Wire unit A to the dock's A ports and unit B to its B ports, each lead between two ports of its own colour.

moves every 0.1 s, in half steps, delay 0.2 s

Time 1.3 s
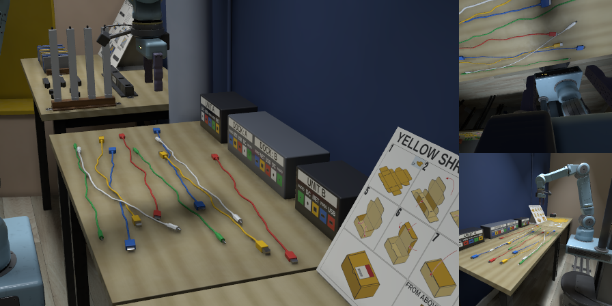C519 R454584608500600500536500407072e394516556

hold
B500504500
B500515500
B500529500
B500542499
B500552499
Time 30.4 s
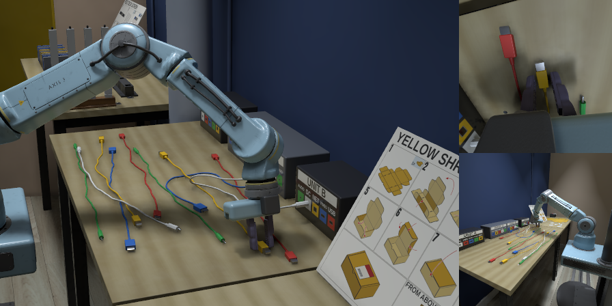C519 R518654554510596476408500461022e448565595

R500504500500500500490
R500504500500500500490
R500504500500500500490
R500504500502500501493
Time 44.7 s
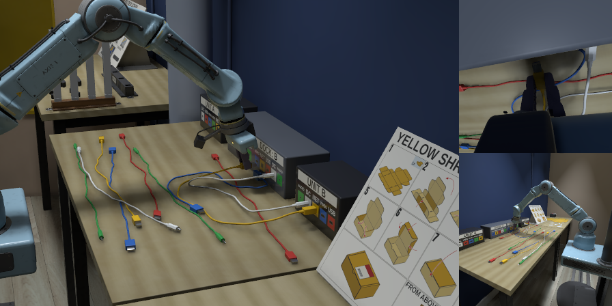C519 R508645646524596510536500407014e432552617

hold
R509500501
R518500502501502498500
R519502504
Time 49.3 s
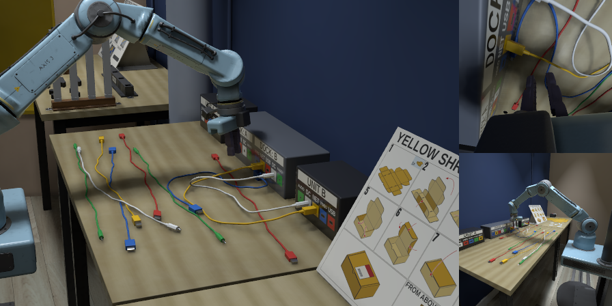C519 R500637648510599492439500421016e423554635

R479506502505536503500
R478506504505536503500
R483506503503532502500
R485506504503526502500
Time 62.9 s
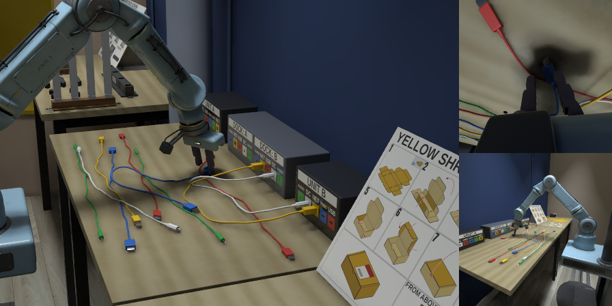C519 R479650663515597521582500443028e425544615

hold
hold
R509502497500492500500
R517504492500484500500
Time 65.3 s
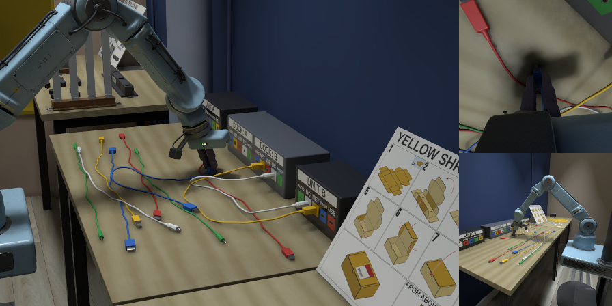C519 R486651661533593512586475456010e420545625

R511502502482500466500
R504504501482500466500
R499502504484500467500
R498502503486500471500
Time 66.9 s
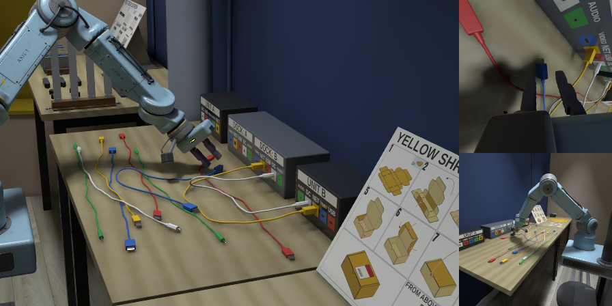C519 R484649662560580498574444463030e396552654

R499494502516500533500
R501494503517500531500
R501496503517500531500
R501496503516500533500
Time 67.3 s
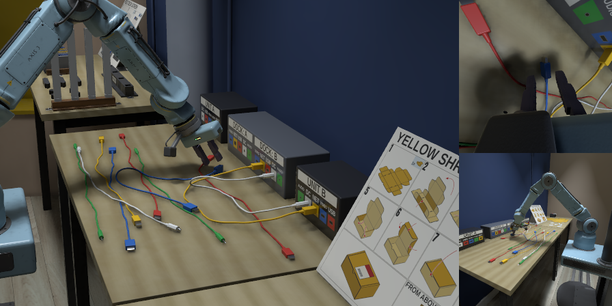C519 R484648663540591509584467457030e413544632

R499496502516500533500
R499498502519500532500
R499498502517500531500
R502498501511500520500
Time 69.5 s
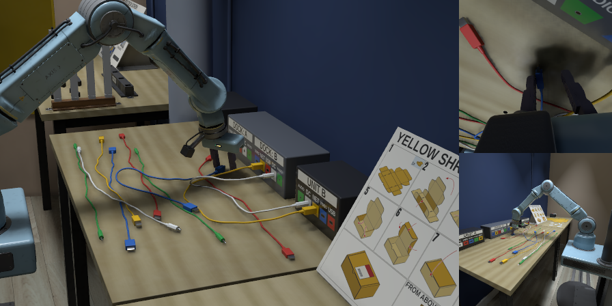C519 R491650661513597522586500449038e433550611

hold
hold
R500502500500508500496
R498506499500516500492
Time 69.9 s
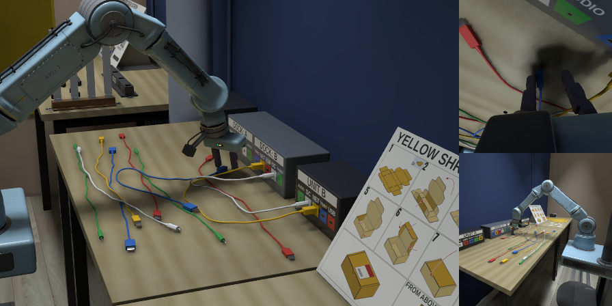C519 R491650660513597522586500449038e433550610

R498508499500518500500
R498506499500516500500
R497504501500510500500
hold
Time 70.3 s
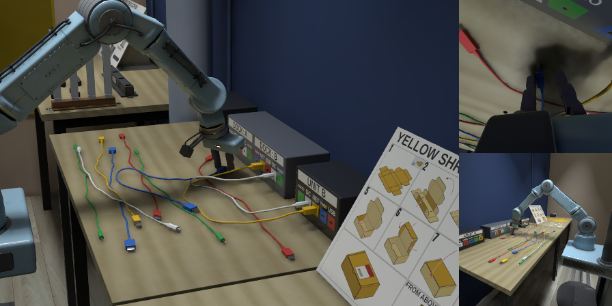C519 R491651660515597521580500440030e432550613

R500500500
R500500500500500500470
hold
R500500500
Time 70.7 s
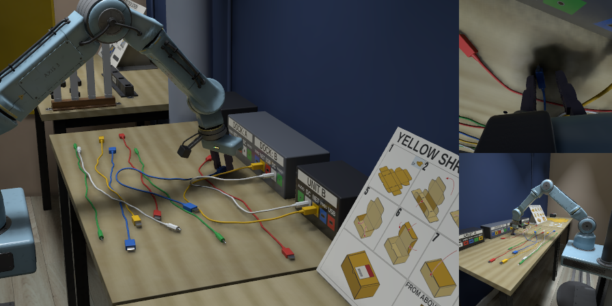C519 R491651660516597520578500438028e432550613

hold
hold
hold
hold
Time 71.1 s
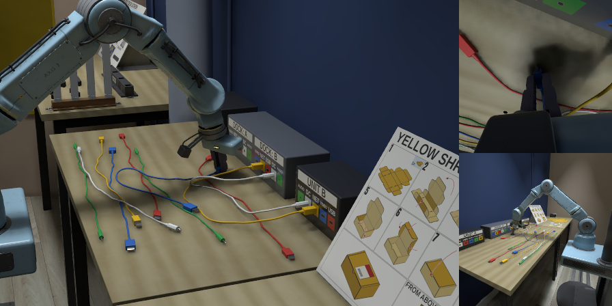C519 R491651660516597520578500438010e432550613

hold
R499498502507502507500
R497496505513506516500
R494496505516510519500
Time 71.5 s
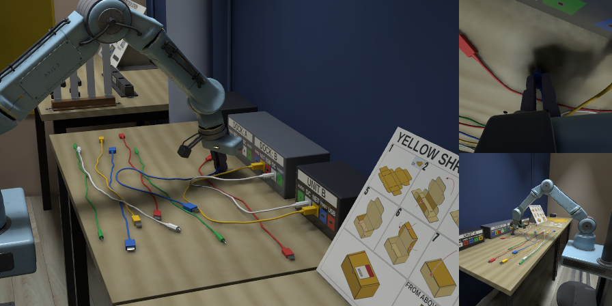C519 R491651660515597521578501438010e432550612

R489498512518512520500
R485498514518514520500
R487498515518514520500
R486498513521514519500
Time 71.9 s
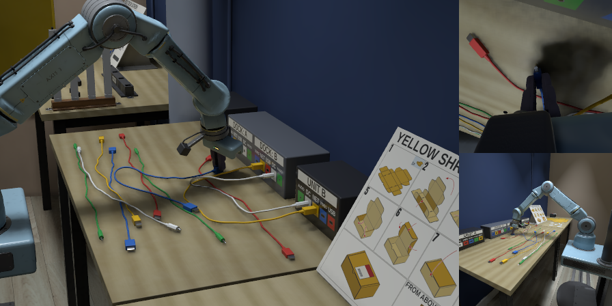C519 R489650662503594533570522432010e436552606

R493502507521512519500
R496502502521506519500e525522464
R500500500521502519513
R501500498514500512500
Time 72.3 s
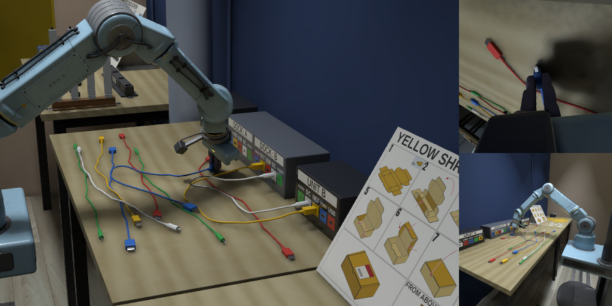C519 R487650664493588547560541432010e441556598

hold
hold
hold
R502502497
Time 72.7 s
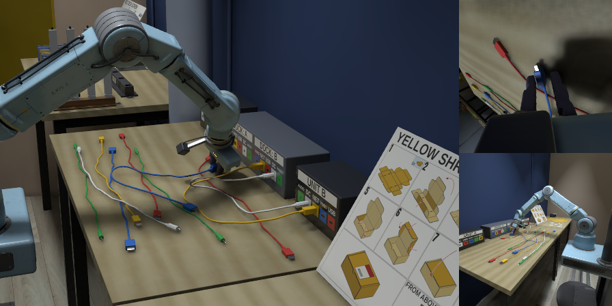C519 R487650664488584552558549435022e443558595

R505502493
R508502491496500495500
R507502493491500492505
R502500497483500486500
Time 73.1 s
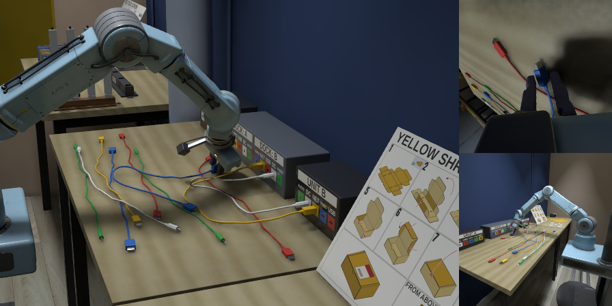C519 R488650663489585551559547434023e443558595

R500498500476500481509
R499496502474500477500
R497494505474500477500
R495492507476500479500
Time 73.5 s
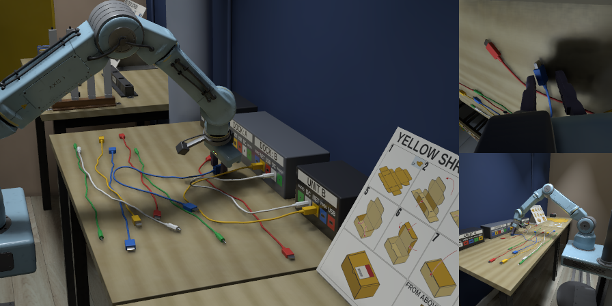C519 R488650662499592540563532429032e437552604

R497492505478500480500
R497490505479500481500
R497492505481500485500
R498494503488500489500
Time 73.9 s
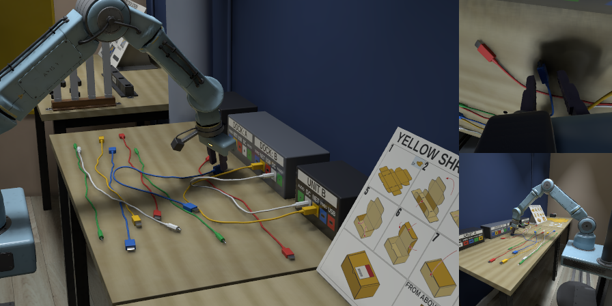C519 R487649663514596524566509426032e428547616

hold
hold
hold
R503510499500494500495
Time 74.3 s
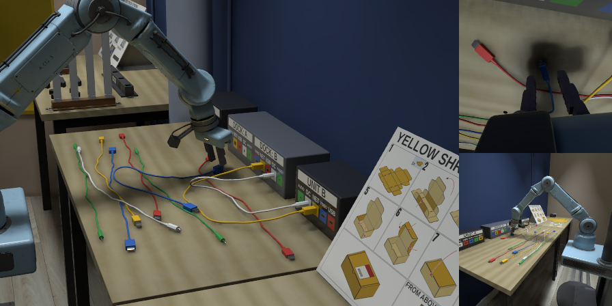C519 R487647664520597517566500425032e425546620

R506518495500486500491
R507522493500486500500
R506516495500488500500
R503510499
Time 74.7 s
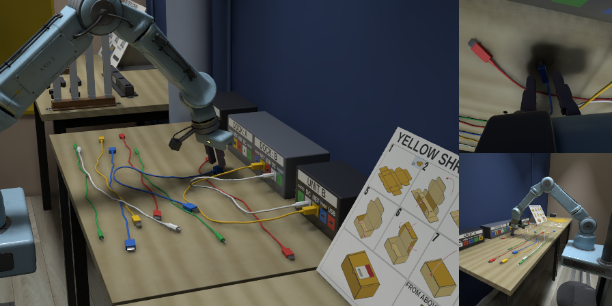C519 R488651663519597518572500430023e428548619

hold
hold
R500500500500498500477
hold
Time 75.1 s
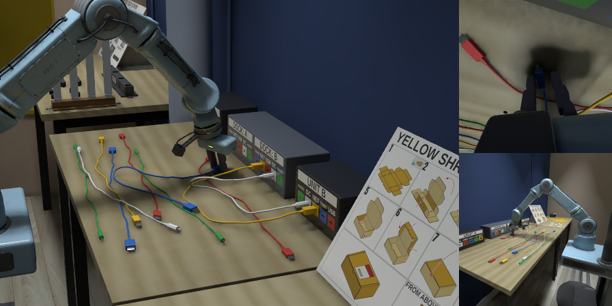C519 R489652663518597519574500433023e429549618

hold
hold
hold
hold
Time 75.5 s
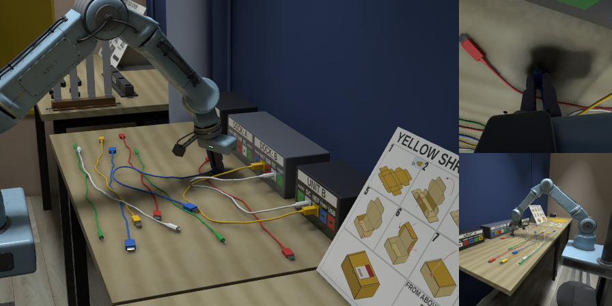C519 R489652663518597519574500433010e429549618

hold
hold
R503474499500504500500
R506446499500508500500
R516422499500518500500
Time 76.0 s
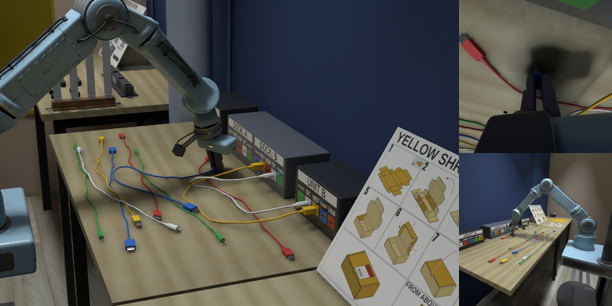C519 R489650663518597519574500432010e428548618

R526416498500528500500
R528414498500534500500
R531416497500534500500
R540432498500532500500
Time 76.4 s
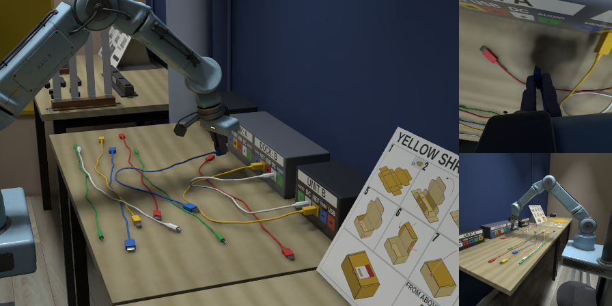C519 R493632662521597515560500420011e422542618

R549454500500530500500
R557478503500528500500
R564490503500526500500
R567498502500524500500
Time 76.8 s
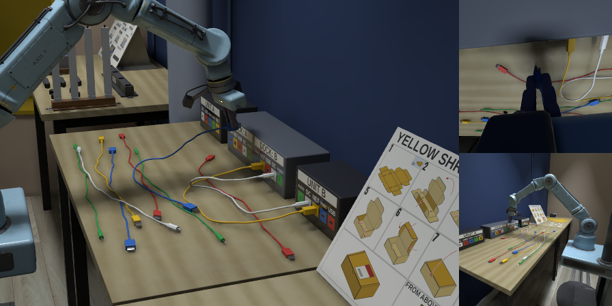C519 R502622662524597511542500409010e423545622

R568502503500524500500
R568502503500526500500
R567504505500524500500
R552514502501518498500
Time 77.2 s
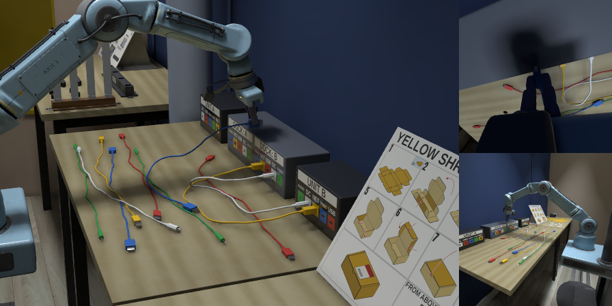C519 R516621663525597506524500403010e432558626

R536522501501514498500
R518518502
R508512503
hold
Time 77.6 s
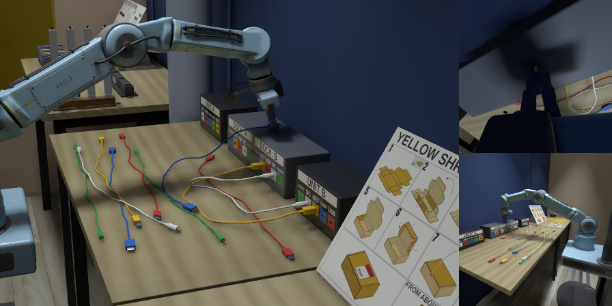C519 R526624663526597503511500401010e439570628

R500502500
hold
hold
R500500500500516500500
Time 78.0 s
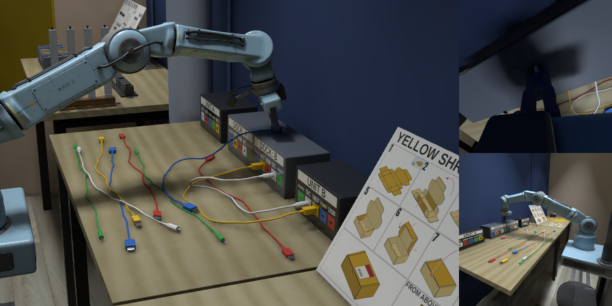C519 R527625663526597503511500401010e439571628

R500500500500528500522
R501500503500520500500
R502500501500508500500
R501500498
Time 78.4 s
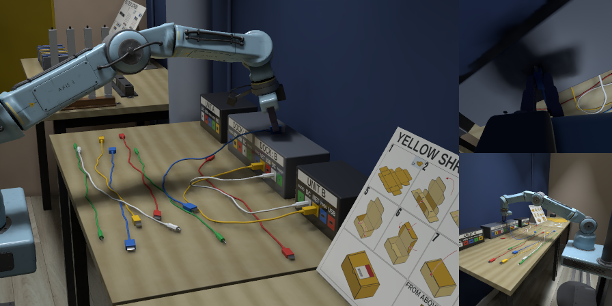C519 R527625664526597500498500400030e439572630

R500500500
R500500507
R500500514
R501500520
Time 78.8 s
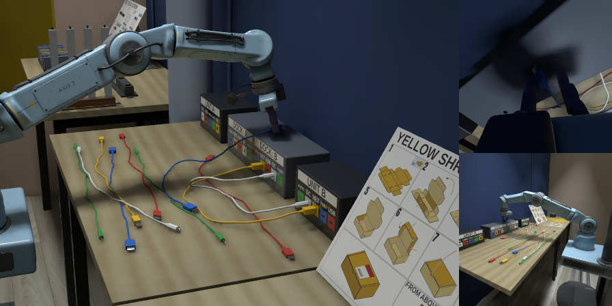C519 R527625665526597499497500400032e440573630

R501496520
R499498519
R499498516
R499498512
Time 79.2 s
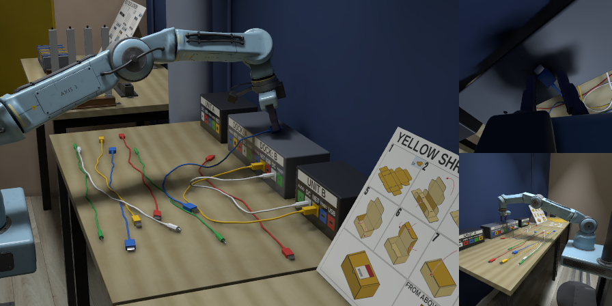C519 R527625668526597499497500400032e441578632

hold
hold
hold
hold
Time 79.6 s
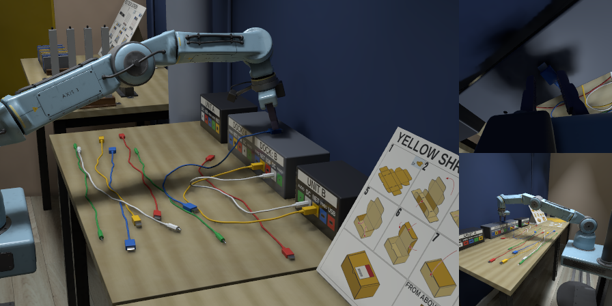C519 R527625670526597499497500400032e441579633

R499498497500488500500
R496496495500476500500
R493496493500468500500
R493496493500464500497
R496498492500464500500
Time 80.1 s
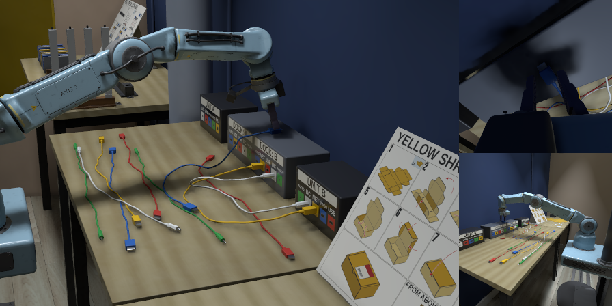C519 R526624669526597503513500401032e440574631

R495498494500464500496
R493500495500466500500
R495500494500472500500
R498508496500484500500
